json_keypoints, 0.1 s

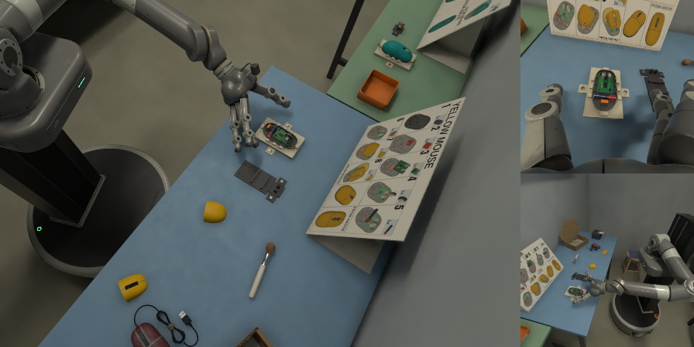R 631 202 62, 80 -32 -50, -32 -94 10, 152, tips 0 -91 176, 30 124 157, 0 90 178, -30 124 157. Camera 660 -359 861, -2 44 -90, 97 22 9
{"arm": {"points": [534.3, 241.4, 122.1, 658.2, 283.6, 53.6, 602.8, 121.3, 70.1], "thumb": [0.0, -91.1, 176.3], "index": [30.3, 124.4, 157.2], "middle": [0.0, 89.7, 178.2], "ring": [-30.3, 124.2, 157.2]}}

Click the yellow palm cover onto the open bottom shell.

{"arm": {"points": [535.8, 229.3, 136.5, 652.4, 264.3, 61.0, 603.1, 116.7, 78.9], "thumb": [0.0, -80.4, 176.3], "index": [30.3, 123.9, 157.9], "middle": [0.0, 77.3, 178.2], "ring": [-30.3, 124.2, 157.6]}}
